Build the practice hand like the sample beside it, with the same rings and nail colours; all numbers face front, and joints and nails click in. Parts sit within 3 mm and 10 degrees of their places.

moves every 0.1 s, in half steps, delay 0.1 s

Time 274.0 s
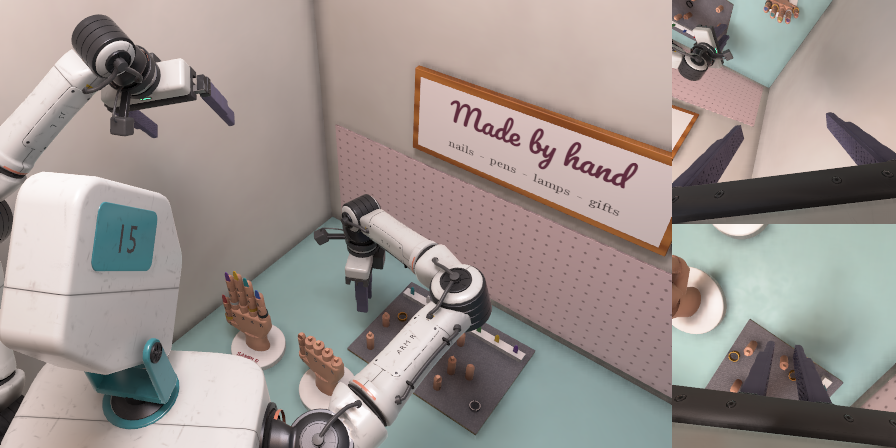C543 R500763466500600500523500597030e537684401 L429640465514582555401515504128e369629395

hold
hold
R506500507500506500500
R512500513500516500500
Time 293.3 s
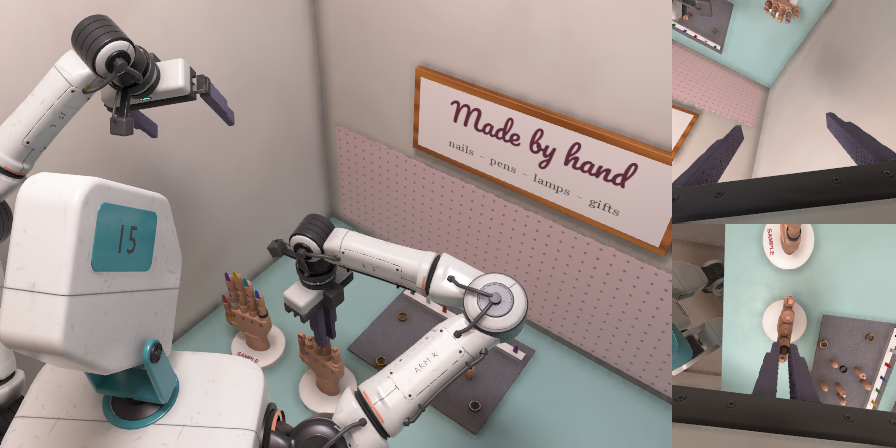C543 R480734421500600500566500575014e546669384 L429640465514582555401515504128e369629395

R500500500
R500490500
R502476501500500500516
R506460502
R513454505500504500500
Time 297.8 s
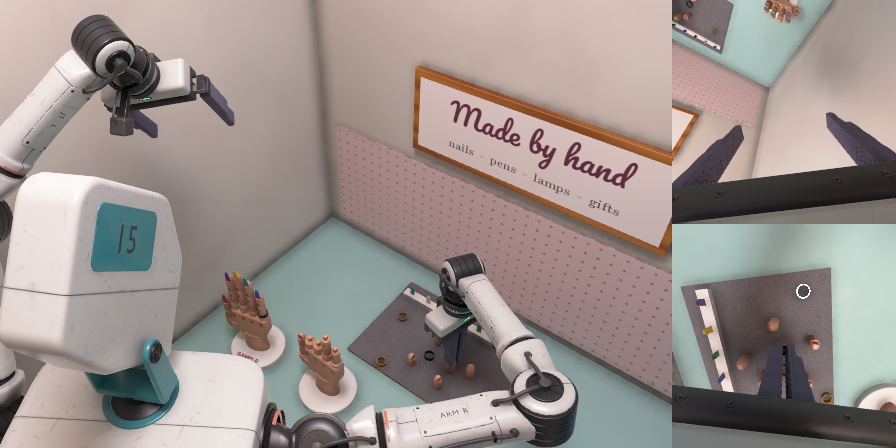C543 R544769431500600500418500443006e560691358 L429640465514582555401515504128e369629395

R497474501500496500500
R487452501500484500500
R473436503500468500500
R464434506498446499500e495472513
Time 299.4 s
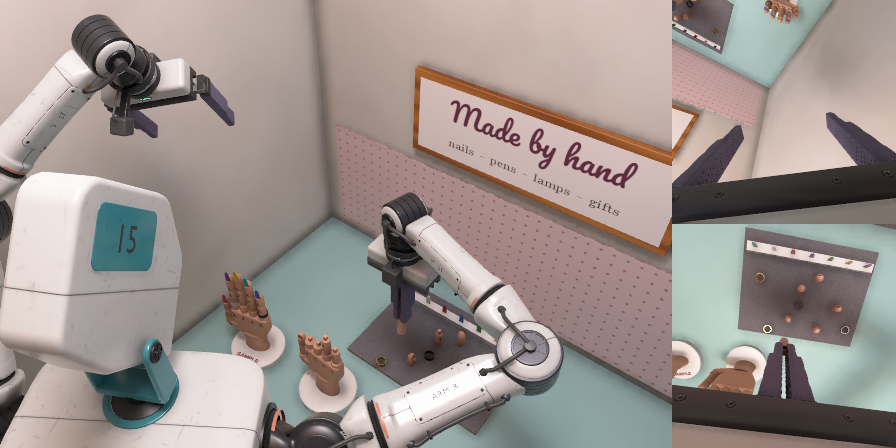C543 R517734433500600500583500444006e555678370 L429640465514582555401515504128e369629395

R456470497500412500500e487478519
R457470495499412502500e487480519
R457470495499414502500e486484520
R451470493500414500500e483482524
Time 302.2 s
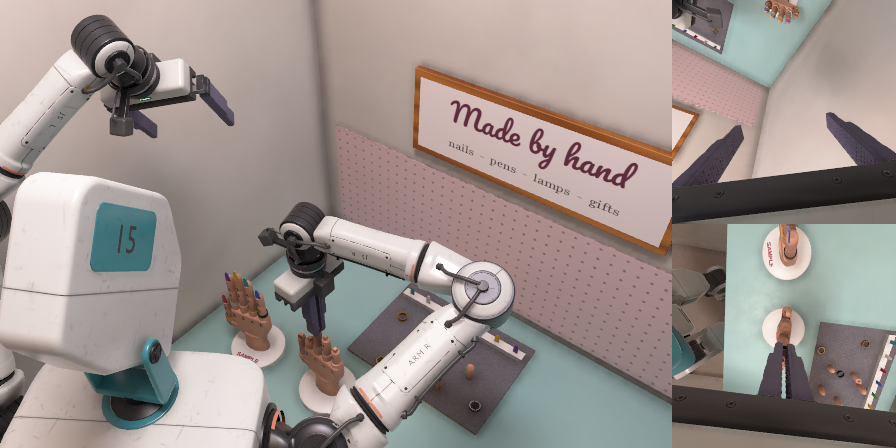C543 R476732425500600500566500575006e542668389 L429640465514582555401515504128e368629396

R500528500
R502526501
R502524501
R502514501
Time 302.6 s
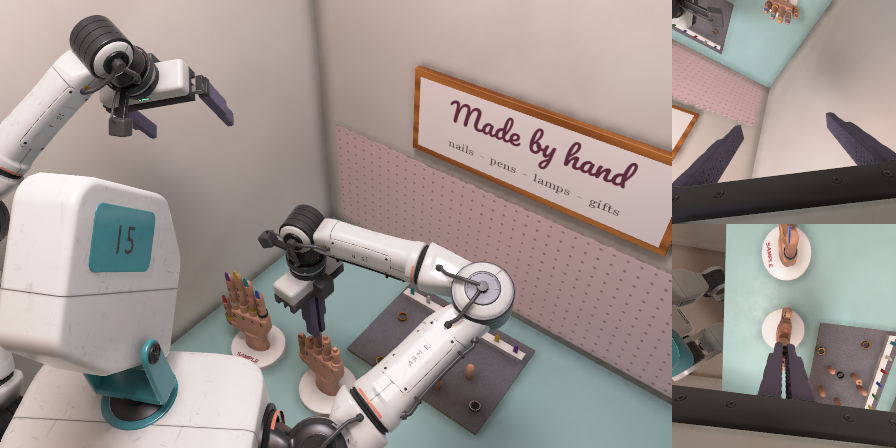C543 R476732425500600500566500575006e542669389 L429640464514582555401515504128e368629396

R502504501
R503502499
hold
hold
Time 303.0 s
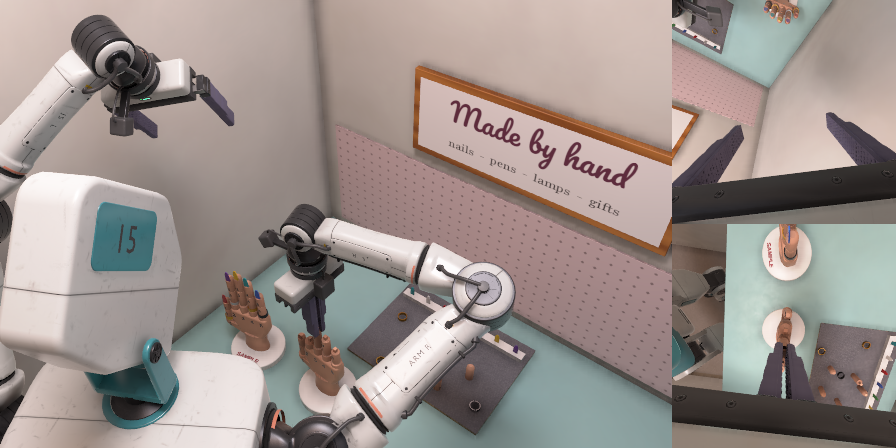C543 R476732425499600500566500575006e542669389 L429640465514582555401515504128e368629396

R502502501501500498510
R502502501501500498508
hold
hold
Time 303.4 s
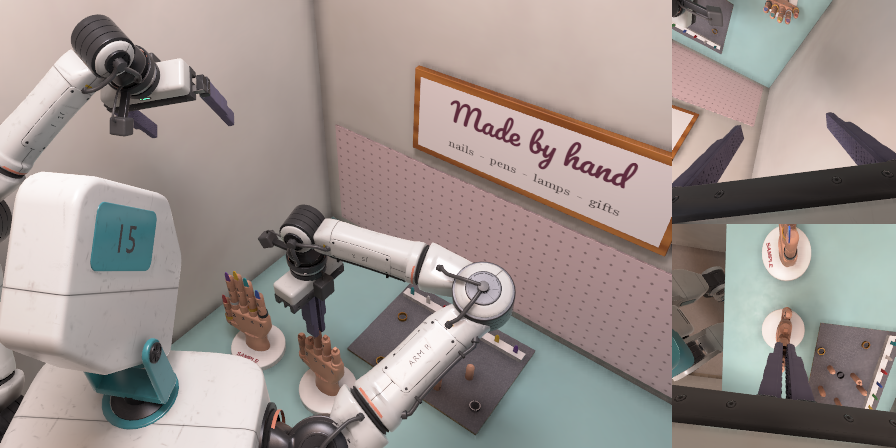C543 R476732425500600501566500575006e542669389 L429640465514582555401515504128e368629395

hold
hold
R500494500
R500482500
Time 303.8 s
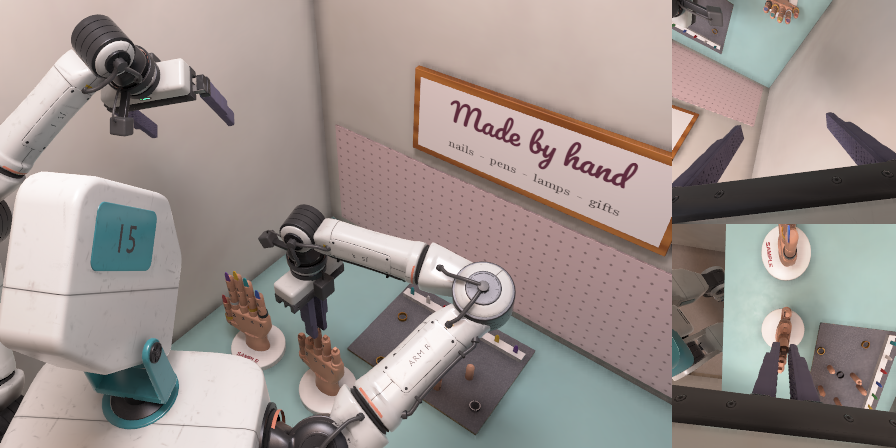C543 R476732425500600500566500575014e542669389 L429640465514582555401515504128e368629395

R504466501500498500516
R509454503
R526464510500496500500
R550488521500490500500e519508477
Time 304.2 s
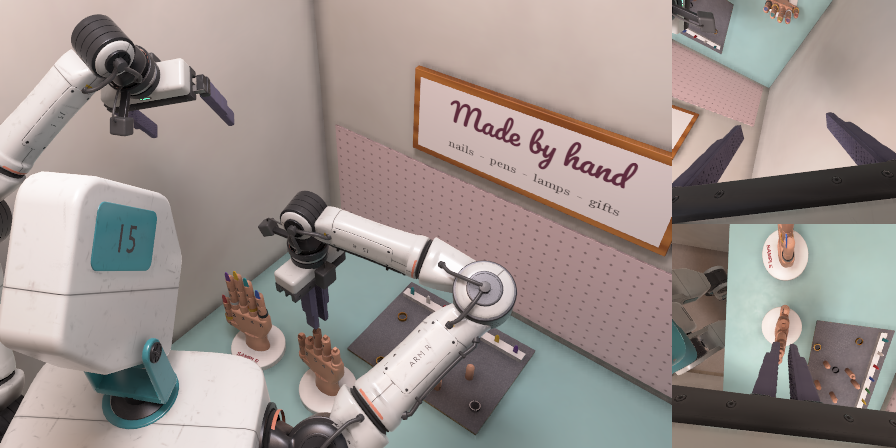C543 R478724425500600501565500576022e542667388 L429640465514582555401515504128e368629395

R573516529500478500500e529528472
R589542535498462499500e537544469
R599558538498450499500e534550470
R598564540500444500500e530548471
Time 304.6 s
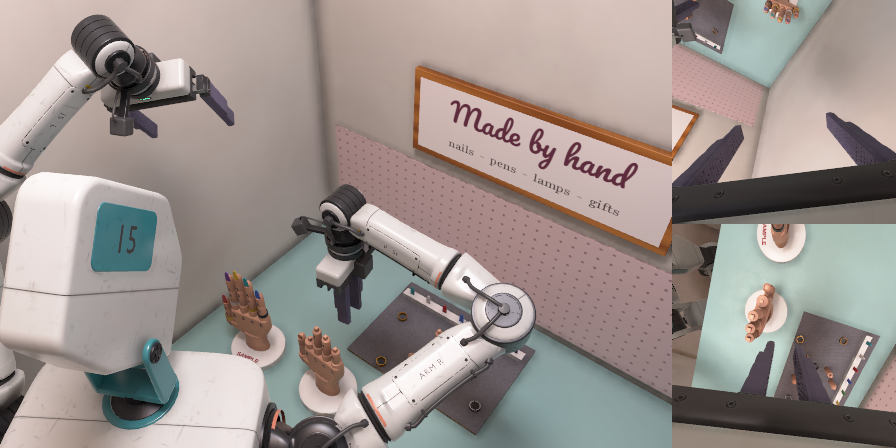C543 R495730432500600500547501588030e548673382 L429640465514582555401515504128e369629395

R596570540503442499500e525544473
R594572539503442499500e519538477
R594574539501442498500
R592576538501444498500
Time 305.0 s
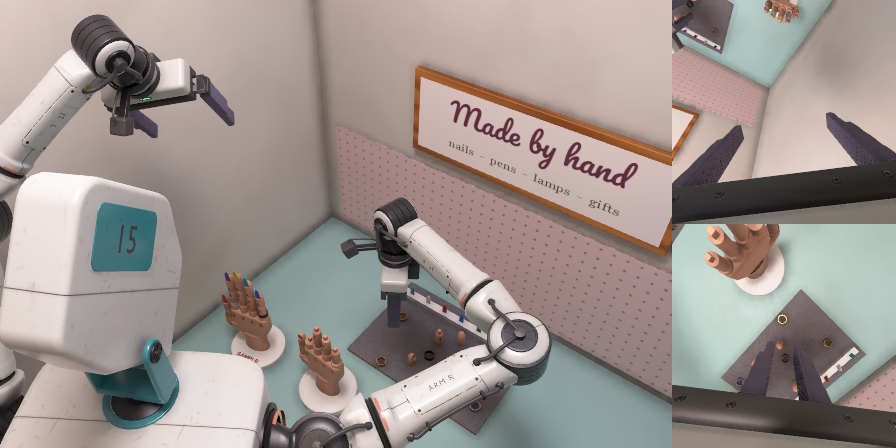C543 R517745441499600500505501600030e554682376 L429640465514582555401515504128e369629395

R588572534503454499500
R576564530503468499500
R557550525503482499500
R538534518501492498500
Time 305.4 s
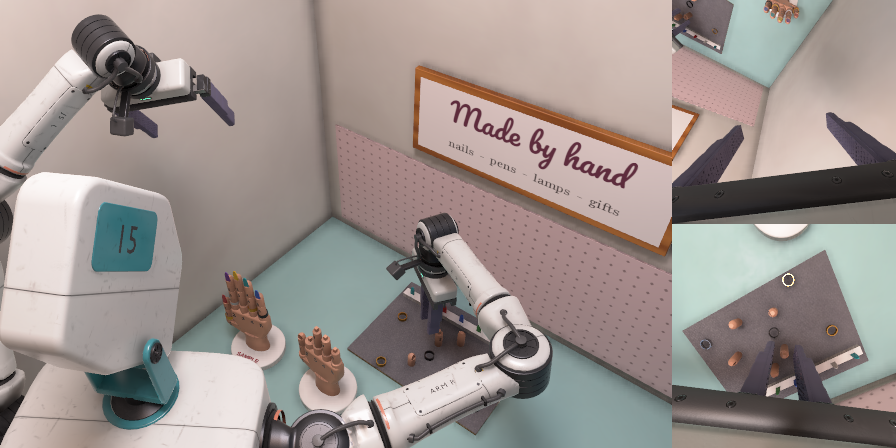C543 R535761447499600499474500597030e555689375 L429640465514582555401515504128e369629395

R520518509
R507506505
hold
hold
R497502501502500501483
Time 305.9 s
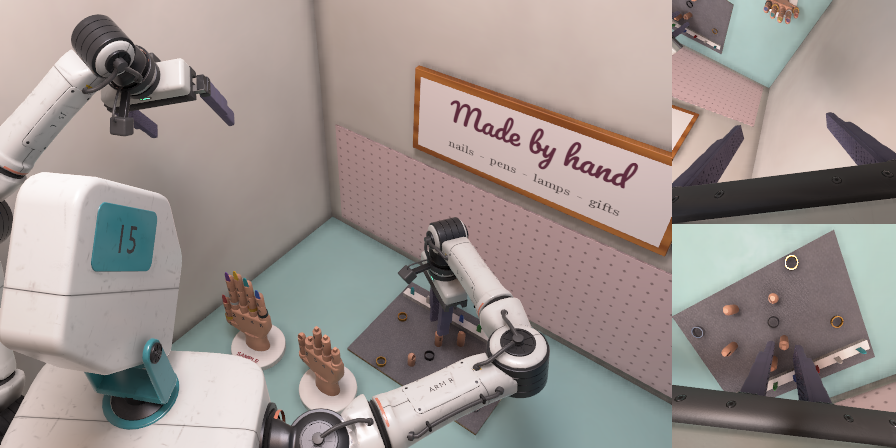C543 R539764449500600500472500596030e555690376 L429640465514582555401515504128e369629395

R497506501
R498514499
R499520497
R500522500
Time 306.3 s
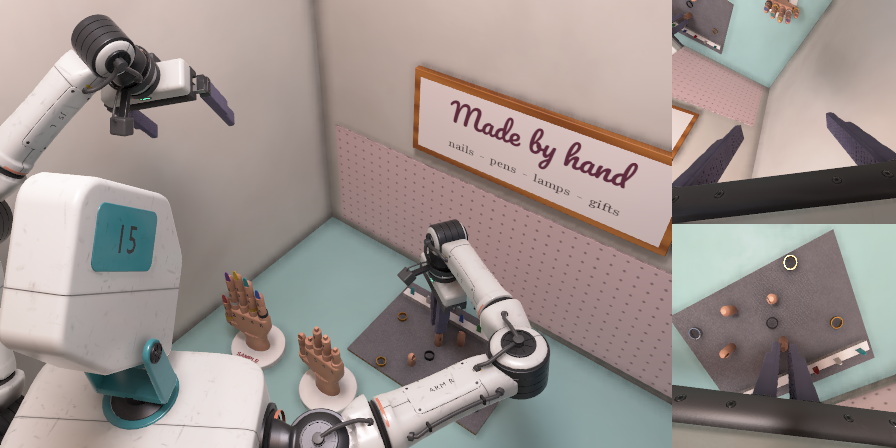C543 R539766449500600500472500596013e555691376 L429640465514582555401515504128e369629395

R500520500
R500516500
R500510500
hold
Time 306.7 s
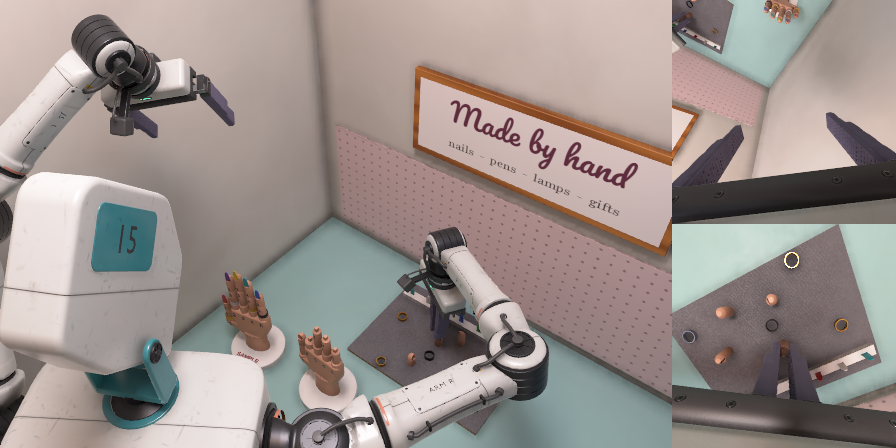C543 R539770449500600500472500596013e555692376 L429640465514582555401515504128e369630395

hold
R500500500500500500487
hold
hold
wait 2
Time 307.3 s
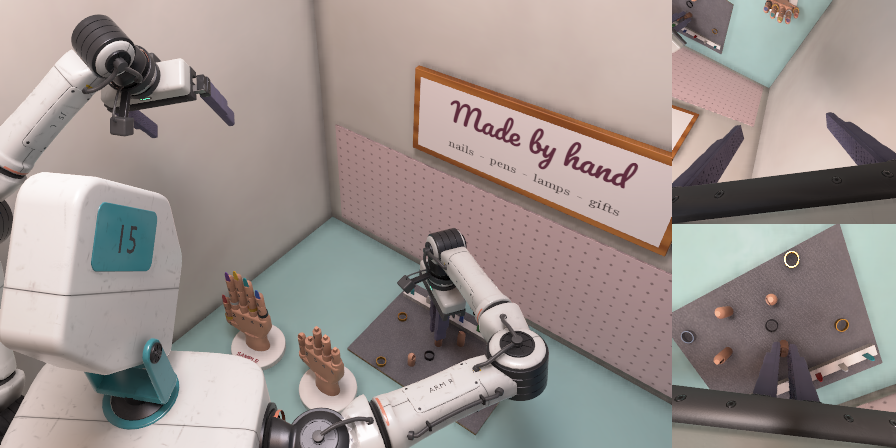C543 R539770449500600500472500596007e555692376 L429640465514582555401515504128e369629395

hold
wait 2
R500488500
R498472499
R488446498500504500500e500476496
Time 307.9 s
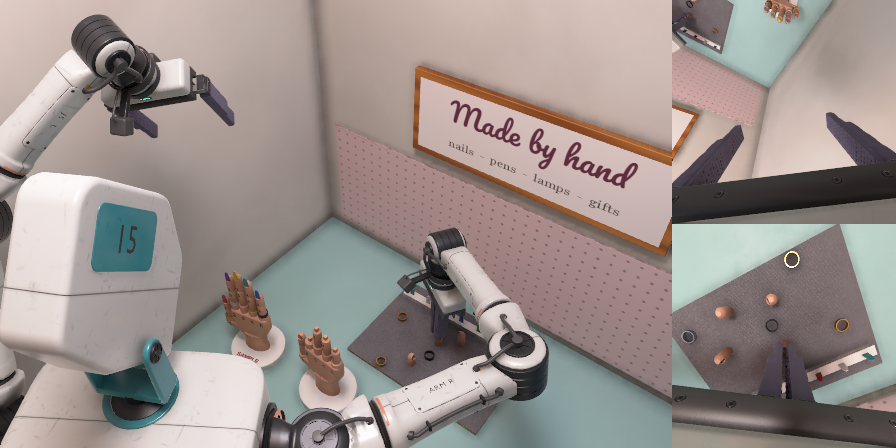C543 R539769449500600500472500596006e555692376 L429640465514582555401515504128e369630395

R477424494498508499500
R460408487498516499500
R449400483500526500500
R440398482499536502500
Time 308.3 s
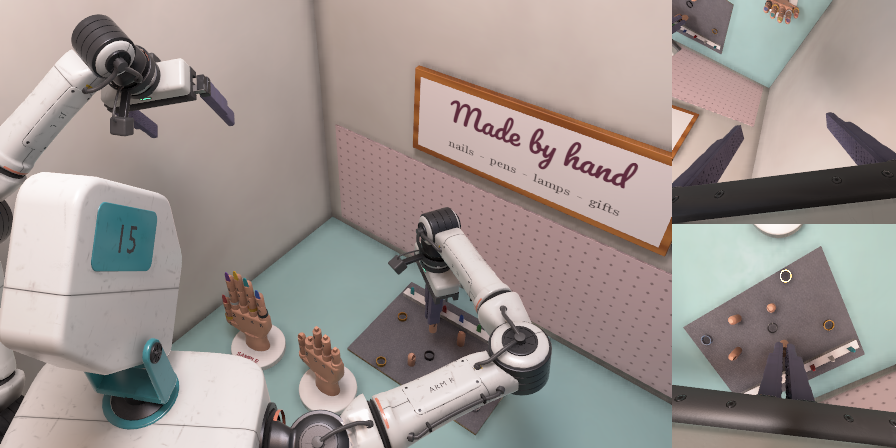C543 R534754448500600500479500598006e555687375 L429640465514582555401515504128e369629395

R435400480497542501500
R429404478498544499500
R427406479500544500500e478452520
R424410476499544502500e477450517
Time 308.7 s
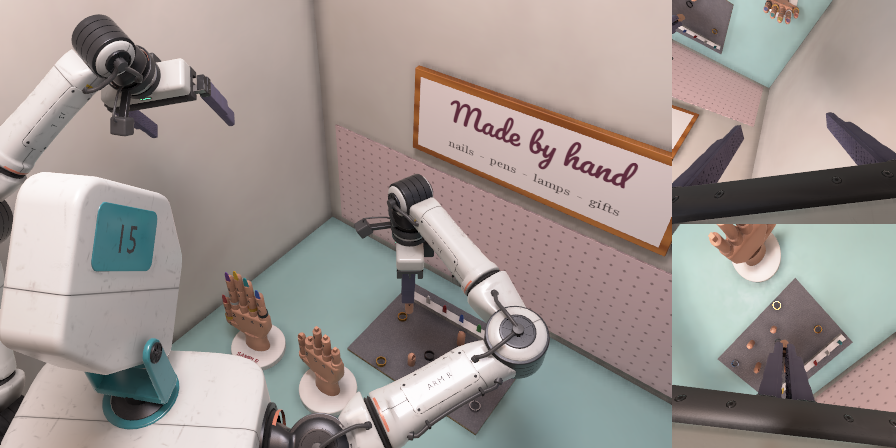C543 R519731443501600500510499600006e552679378 L429640465514582555401515504128e369629395

R420414475499544502500e471450521
R415420475499544502500e466448524
R410428473499544502500
R406444472497540501500
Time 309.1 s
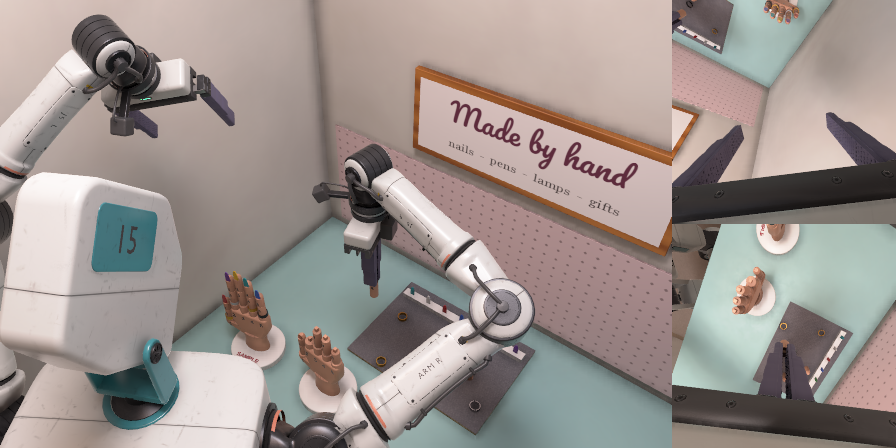C543 R501711438500600501542499591006e546668382 L429640465514582555401515504128e369630395

R406462472497532501500
R415494475500522500500
R429524478502514501500e477484515
R448550485499508502500e490498511
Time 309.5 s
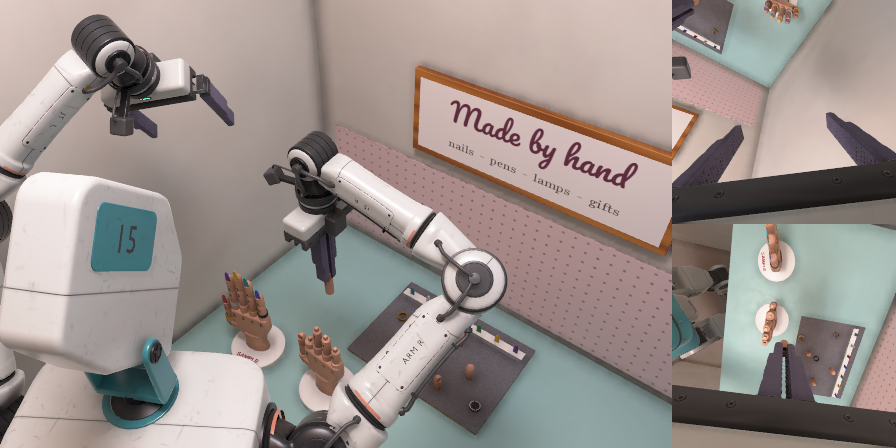C543 R481704432501600500563499578006e537658388 L429640465514582555401515504128e369629395

R466566489
R481558495
R492536499
R498516499
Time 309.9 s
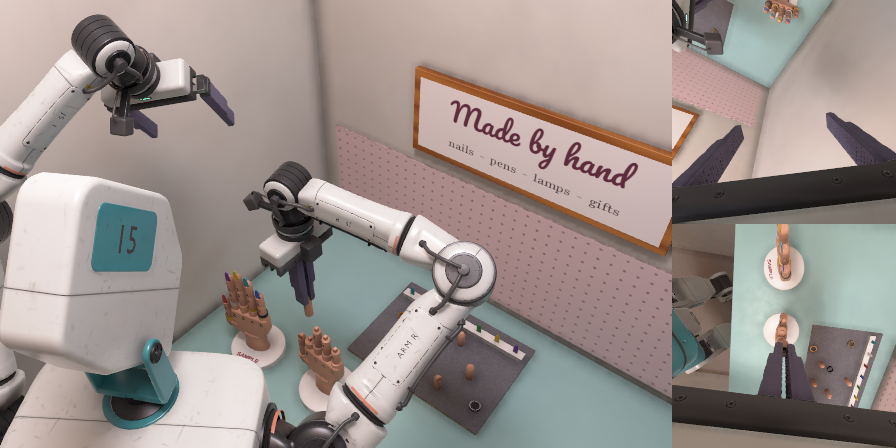C543 R472716429500600500566500575006e535660391 L429640465514582555401515504128e369630395

hold
R500500500
hold
R500502500
R500510500
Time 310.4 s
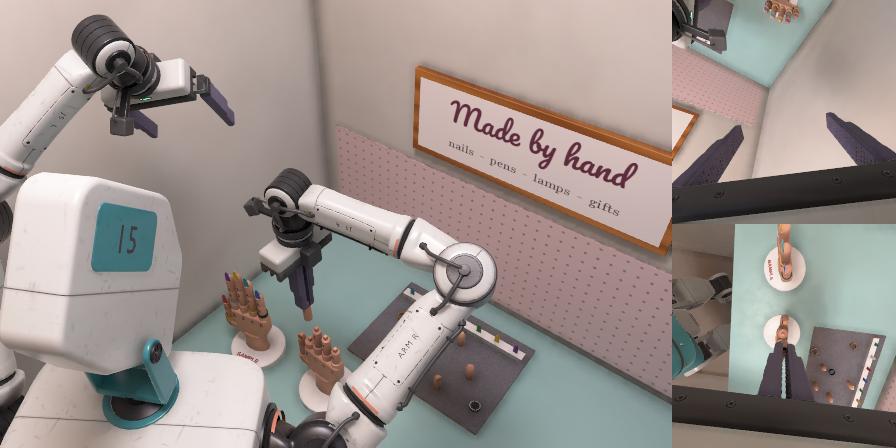C543 R472718429500600500566500575006e536660391 L429640465514582555401515504128e369630395

R500522500
R498538499
R496552499
R496550499
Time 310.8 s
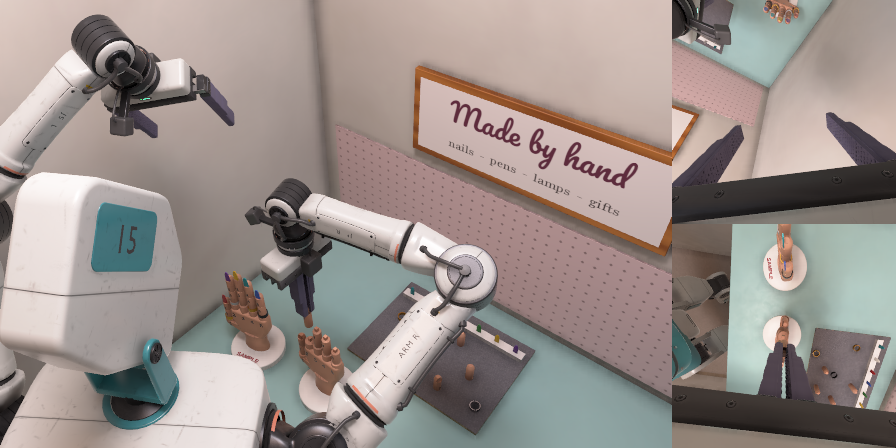C543 R471724429500600500566500575006e536662392 L429640465514582555401515504128e369630395

R498540499
R500526500
R500516500e503500499
R500512500
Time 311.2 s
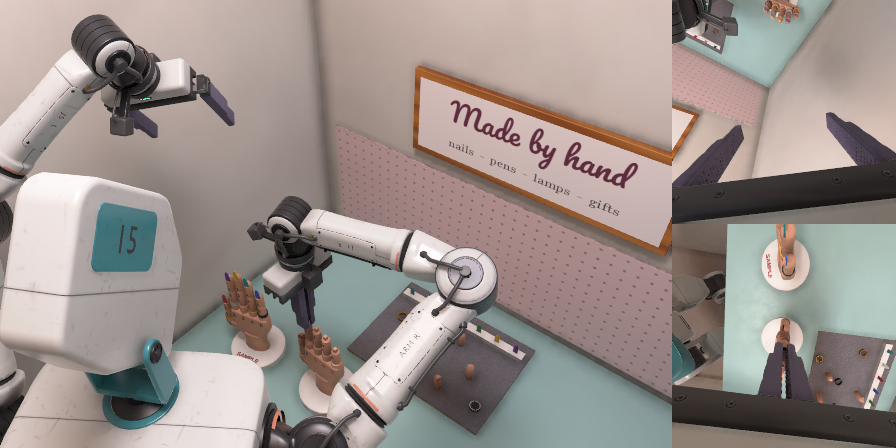C543 R471732429500600500566500575006e537666394 L429640465514582555401515504128e369630395

R500514500
R500518500
R500524500
R500528500
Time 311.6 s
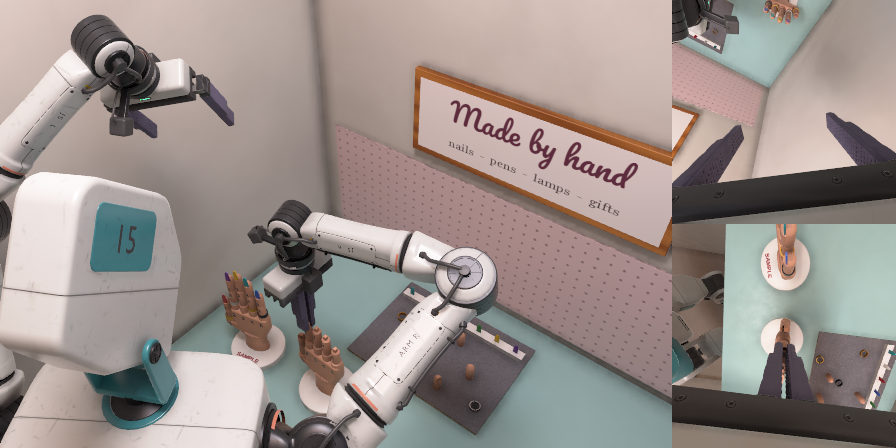C543 R471734429500600500566500575006e537666394 L429640465514582555401515504128e368629395

R500532500
R500528500
R502524501
R502514501
R500504500
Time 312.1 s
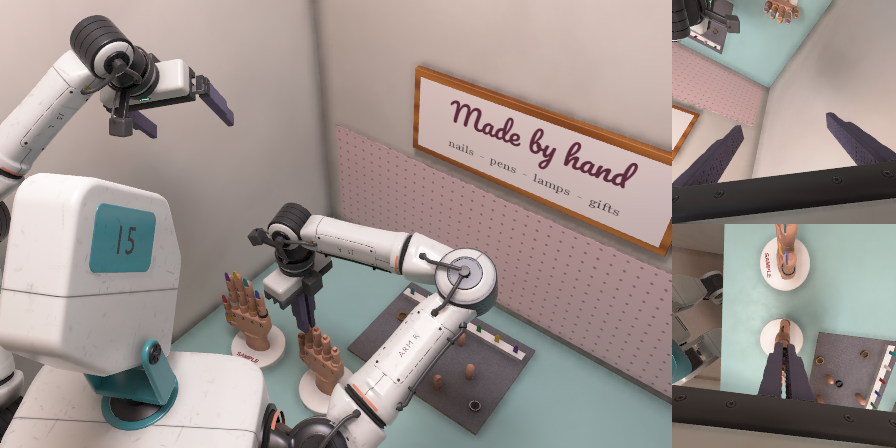C543 R471735429500600500566500575006e537667394 L429640464514582555401515504128e368629396

R500502500500500500500
hold
hold
R500502500500500500510
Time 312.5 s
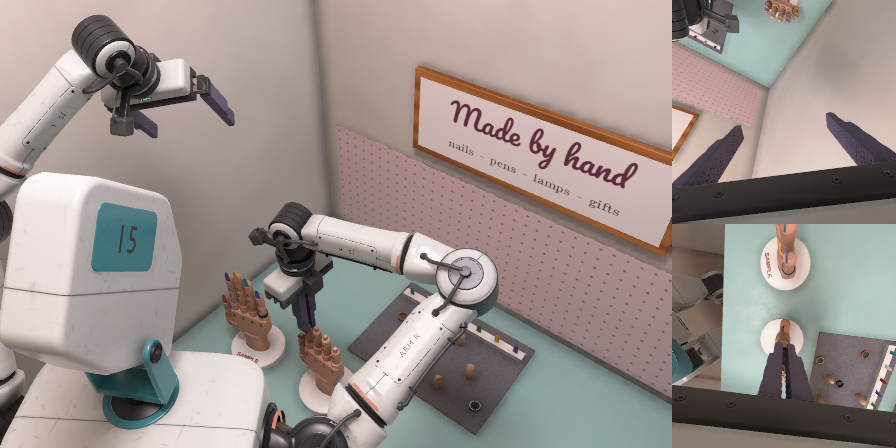C543 R471735429500600500566500575006e537667394 L429640465514582555401515504128e369629396

R500502500500500500508
hold
hold
hold
hold
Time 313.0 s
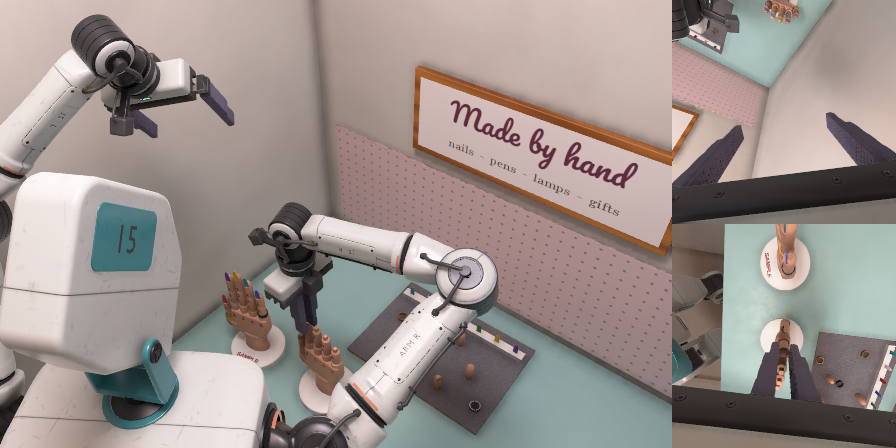C543 R471735429500600500566500575014e537667394 L429640465514582555401515504128e369629395

R500494500
R500482500
R504464501500500500519
R508444503
